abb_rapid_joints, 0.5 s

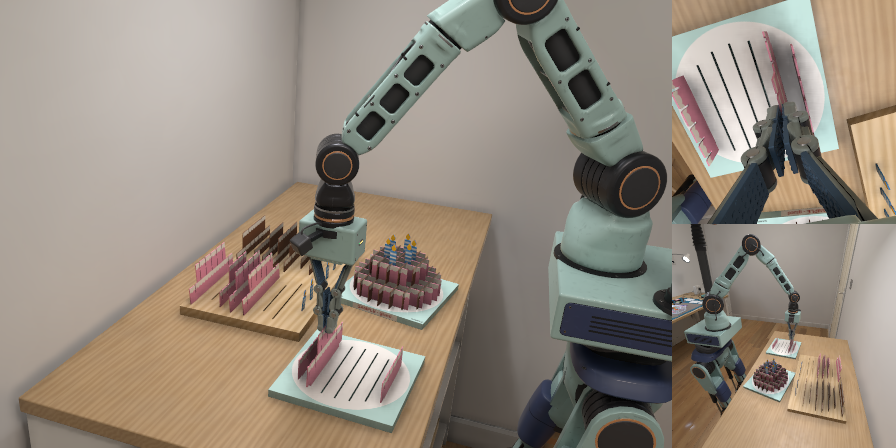R joints -30 34 -9 111 8 37 -69, 453 177 105, 0 -1 -100, 100 -9 0, 1. Torso joints 432. Base. Camera 206 1111 669, 23 -90 -37, -96 -28 6
MoveAbsJ [-30.3,33.8,-9.2,110.5,8.2,36.6,-69.0], vmax, fine, tool0;
g_MoveTo 1.2;
Set_torso [431.7];
Set_base [0.0,0.0,0.0];

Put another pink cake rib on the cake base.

MoveAbsJ [-31.2,34.5,-10.4,110.6,9.7,36.0,-70.2], vmax, fine, tool0;
g_MoveTo 0.0;
Set_base [0.1,-0.1,0.0];
